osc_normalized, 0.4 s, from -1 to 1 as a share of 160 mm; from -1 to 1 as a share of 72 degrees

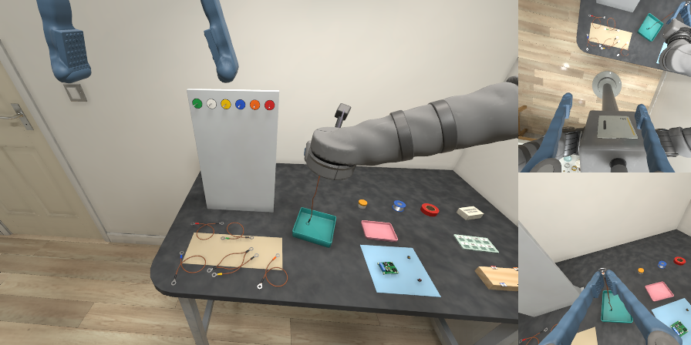R 639 -246 1130, 81 -30 -50, -34 -94 0, 4. L 334 66 1411, 0 -1 -100, -13 -99 1, 124. Camera 108 -9 1445, 82 -8 -56, -10 -100 0

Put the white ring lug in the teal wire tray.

[-0.073, -0.189, -0.178, 0.000, 0.000, 0.000, 1.00, 0.000, 0.000, 0.000, 0.000, 0.000, 0.000, -1.00]
